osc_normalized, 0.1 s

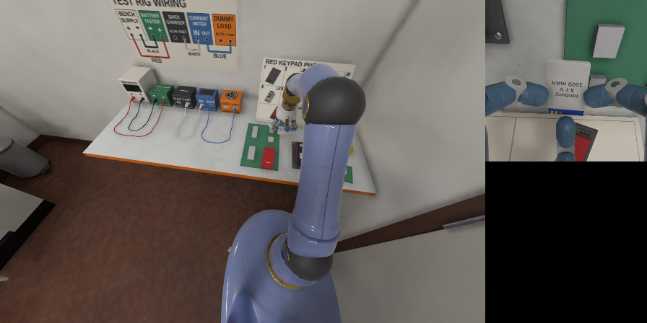R 607 -5 64, 20 0 -98, 54 84 11, 30, tips 0 -26 134, 21 14 133, -15 8 129. Base. Camera 12 155 618, 57 3 -82, 5 -100 0

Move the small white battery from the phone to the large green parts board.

[0.075, 0.049, -0.051, 0.008, 0.080, 0.008, 0.79, 0.000, 0.000, 0.000, 0.000, 0.000, 0.000, 0.000, 0.000, 0.000, 0.000, 0.000, 0.000]
